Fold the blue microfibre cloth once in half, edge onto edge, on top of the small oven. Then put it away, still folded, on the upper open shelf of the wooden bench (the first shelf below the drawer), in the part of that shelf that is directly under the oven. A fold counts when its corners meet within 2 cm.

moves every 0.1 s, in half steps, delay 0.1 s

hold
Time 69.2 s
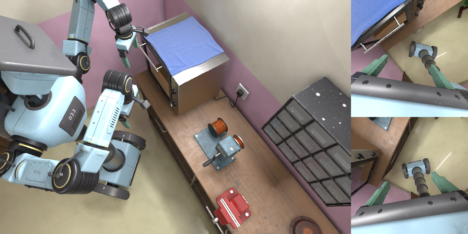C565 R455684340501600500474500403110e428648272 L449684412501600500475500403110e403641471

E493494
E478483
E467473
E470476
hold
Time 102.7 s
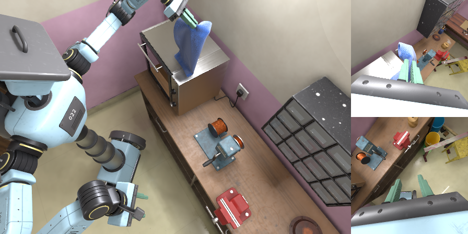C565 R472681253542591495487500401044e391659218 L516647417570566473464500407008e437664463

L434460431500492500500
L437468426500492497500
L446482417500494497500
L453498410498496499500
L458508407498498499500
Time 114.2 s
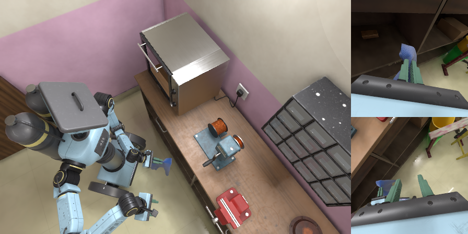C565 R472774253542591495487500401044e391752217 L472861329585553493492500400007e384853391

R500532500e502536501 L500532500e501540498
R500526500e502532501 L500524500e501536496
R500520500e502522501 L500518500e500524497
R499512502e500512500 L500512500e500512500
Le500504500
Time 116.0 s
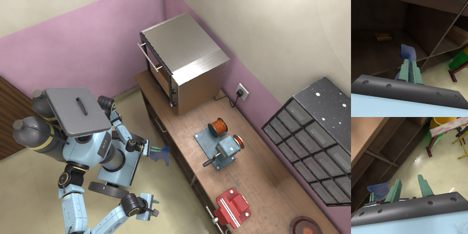C565 R472781253542591495487500401044e391759218 L466870359593537496495500400007e372859422

L491508599500494483500e472466591
L507508591500494483500
L530508582499494484500
L550508575499492487500
L564508569501492488500
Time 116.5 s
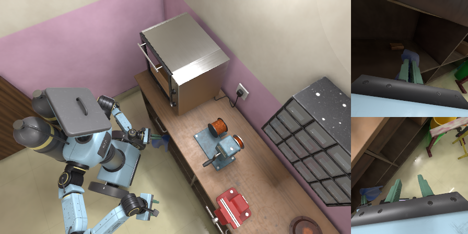C565 R472781253542591495487500401044e391759218 L471872383597523500500500400007e370851441

L569508566501492488500e537494524
L569508561501492488500
L570506560500492490500
L572506554499492494500
L574508548500492497500
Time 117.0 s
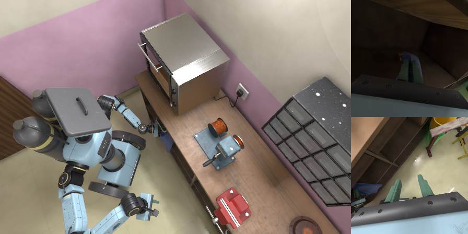C565 R472781253542591495487500401044e391759218 L490874400599513506506500400007e381851444

L574508545501492498500
L572506544501492498500e551502497
L571508545501490498500
L569508549501490498500
L557510558500486500500
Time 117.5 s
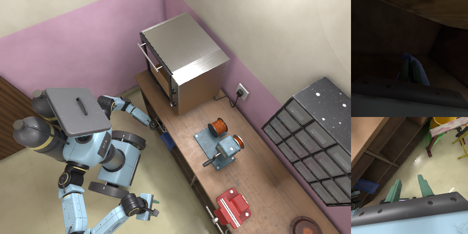C565 R472781253542591495487500401044e391759218 L510876413598511514514500401007e394852442

L543512567499480502500
L525514576498476503500
L508518582498472506500e509496501
L487520581497472508500
L469520578496474509500
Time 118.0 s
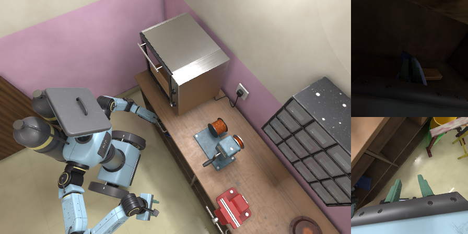C565 R472781253542591495487500401044e391759218 L515880434592515535536499407007e398851441

L454522575495476514500
L449520572498476516500
L447522565503476520500
L447522558505478523500e479488522
L444524551509482526500
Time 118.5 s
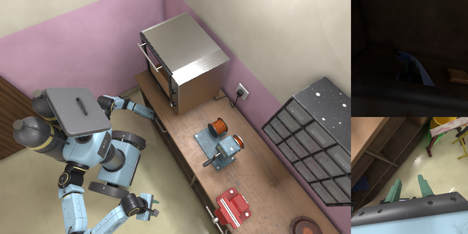C565 R472781253542591495487500401044e391759218 L502886453579529554554507416007e391849447

L442524547511484530500
L444522544512482531500
L449522540514484529500
L451522534514486529500
L455520529512486531500
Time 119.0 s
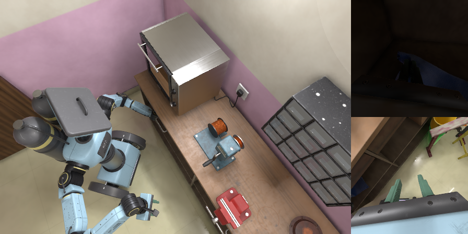C565 R472781253542591495487500401044e391759218 L487892464560542568560532427007e386847450

L460520526512488531500e505496506
L463522525511488530500
L467528519505488528500
L475532512498488523500
L484528508496490517500
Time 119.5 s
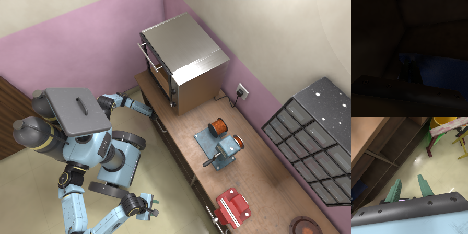C565 R472781253542591495487500401044e391759218 L477899470540551576556552436007e388847450

L494518505496492509500
L497510500497496505500
hold
hold
hold
L500500500500500500540
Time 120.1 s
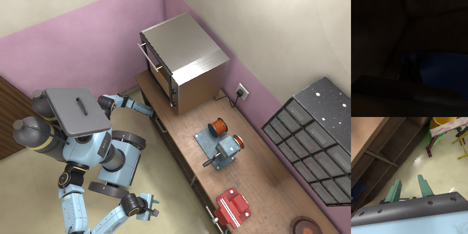C565 R472781253542591495487500401044e391759218 L476902470535555576556553436007e389848449

L500500500500500500540
L500500500500500500540
L500500500500500500527
hold
hold
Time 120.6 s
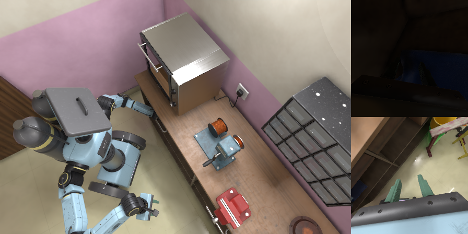C565 R472781253542591495487500401044e391759218 L476902470535555576556553436050e389848449

L498496499500500497500
L497490498499502494500
L491480496496504488500
L487468494493506478500
L482460485491510474500
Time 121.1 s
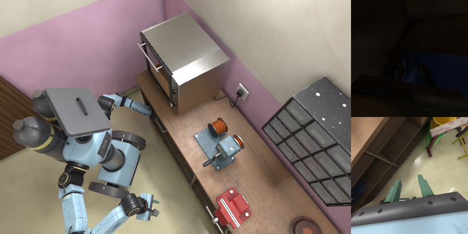C565 R472781253542591495487500401044e391759218 L474897469542553573559545433050e383846451

L477460474490512476500
L468466458488514479500e443476518
L460472439488516482500e442478513
L454476426488516486500e442482503
L452480419486518488500e442484496
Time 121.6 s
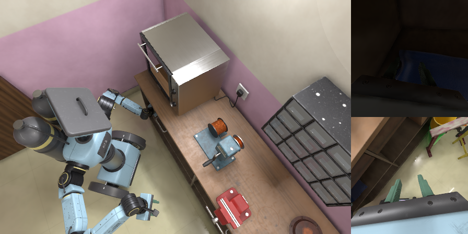C565 R472781253542591495487500401044e391759218 L465888456561551560556526421050e367840455

L453480418488518489500e443484494
L451480417488518489500e447484492
L451478417486518488500e448482490
L451478417486518488500e449482489
L452480419488518489500e452482488
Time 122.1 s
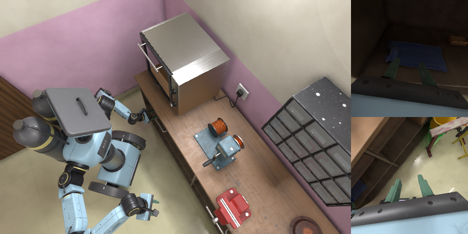C565 R472781253542591495487500401044e391759218 L451882432576550541543510410050e352835453

L452480422488518489500e456482486
L461482433490514490500e465484487
L474488454493510493500
L486494475496506495500
L495498489
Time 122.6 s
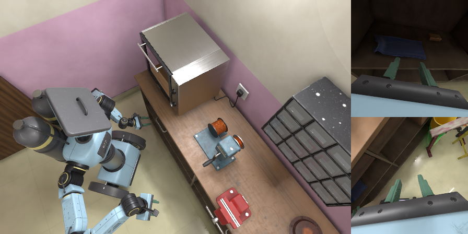C565 R472781253542591495487500401044e391759218 L442879417584547528532500405050e344832450

hold
hold
hold
L513506506500500503500
L528514515499498504505
L550522526498494506500
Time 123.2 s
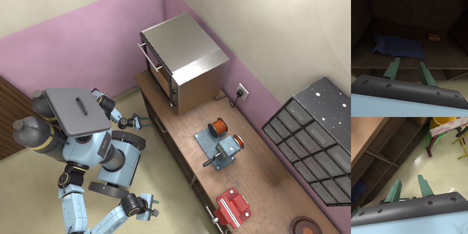C565 R472781253542591495487500401044e391759218 L444880418583548528532500405050e346833450

L569530534497492508509
L583534539496490509500e576536510
L584534540495490511504
L583534539496490512500
L578536538496490512500
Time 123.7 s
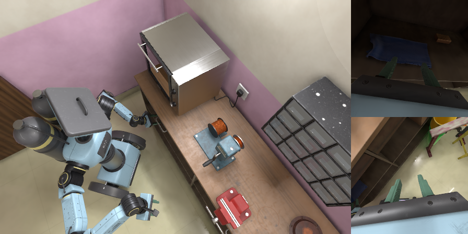C565 R472781253542591495487500401044e391759218 L464888428576555534541500409063e365843451

L573538535496492509500
L564538531496494509500e563514498
L556538528496494509500e558512497
L551540524495494507500e553512491
L547540521495494507500
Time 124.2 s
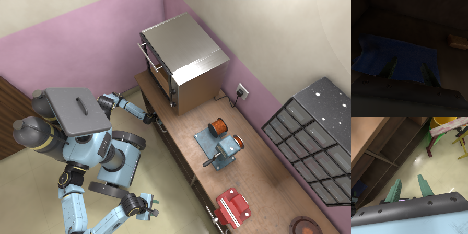C565 R472781253542591495487500401044e391759218 L483899437568563537548500412063e382847449

L541538519498496506500
L532536513499498504500
L523532509498498503500
L514524505
L506516502499500502500
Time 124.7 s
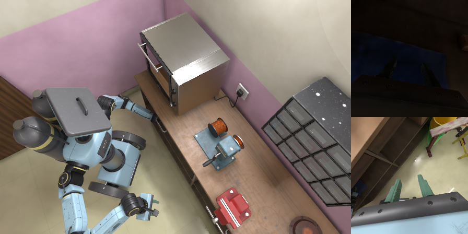C565 R472781253542591495487500401044e391759218 L492909441564567538551501414063e391850445

hold
L500502500
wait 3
L500502500
hold
L500504500
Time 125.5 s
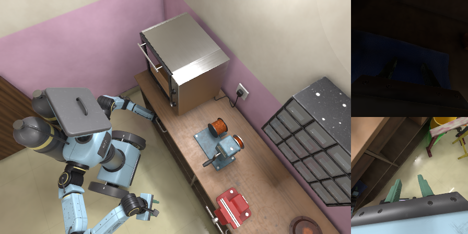C565 R472781253542591495487500401044e391759218 L492910441564567538551501414063e391850445

hold
L500504500
L500504500
L500504500
L500504500
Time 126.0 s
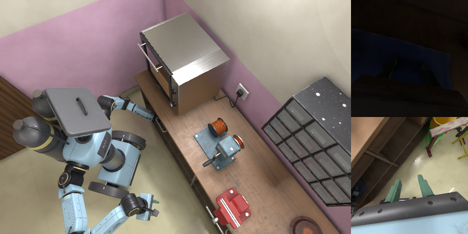C565 R472781253542591495487500401044e391759218 L493911441564567538551501414063e391850444

hold
L501504498
L506502492
L509502484
L512504479
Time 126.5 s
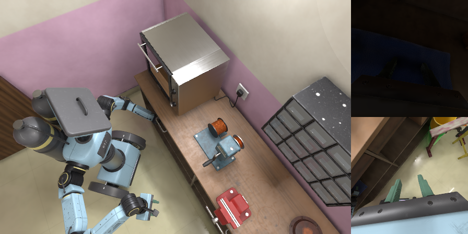C565 R472781253542591495487500401044e391759218 L493911440564567538551501414063e392851443

L512502479
L512502479
L512502479
L511502478
L509504480
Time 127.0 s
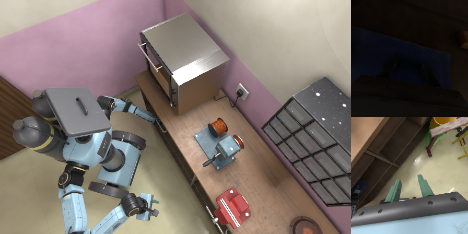C565 R472781253542591495487500401044e391759218 L496912435564567538551501414063e395853439

L508502486
L503502495
hold
hold
hold
L495502507
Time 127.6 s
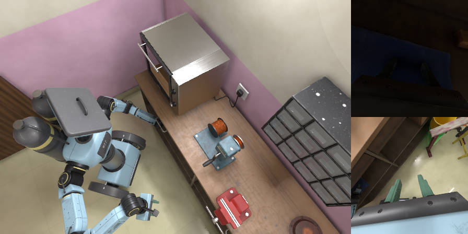C565 R472781253542591495487500401044e391759218 L498912433564567538551501414063e396854437

L491502516
R500500500 L488504521
L487504522
L487504522
L487504522
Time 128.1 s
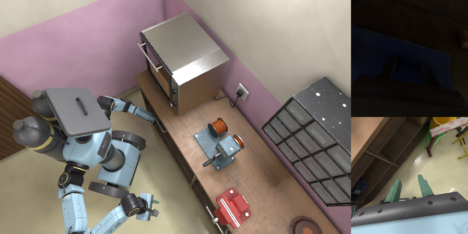C565 R472781253542591495487500401044e391759218 L495912437564567538550500414063e393852441

L488504521
L488504521
L492504514
hold
hold
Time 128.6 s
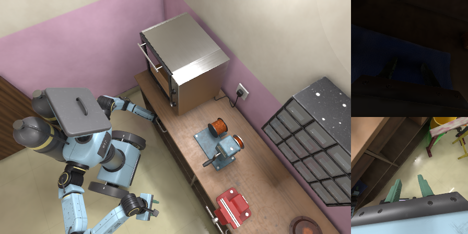C565 R472781253542591495487500401044e391759218 L493912440564567538550500414063e391851443

L497494500500500500500
L493484500
L487468498501502498500
L480454493502502497500
L466450486502504494500
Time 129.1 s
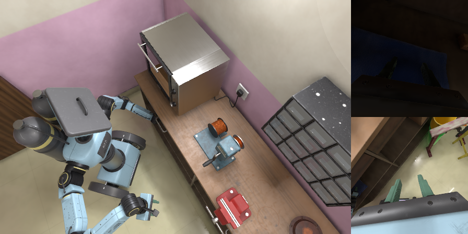C565 R472781253542591495487500401044e391759218 L490905440565566537549500413063e387850446

L453450476503506492500
L435452467504508491500e438486515
L422456457505508489500e427484510
L416458453505508489500e422482503
L414460452505510489500
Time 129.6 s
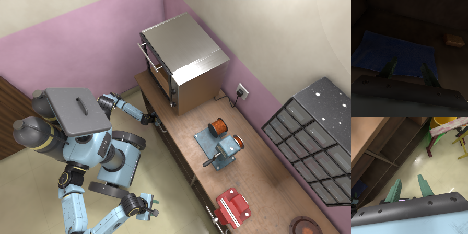C565 R472781253542591495487500401044e391759218 L472892430573558535543500410063e370845449

L414460452505510489500
L414458452504510488500
L417460454504510488500e424468493
L422464457504508491500e434466493
L442472468503506492500
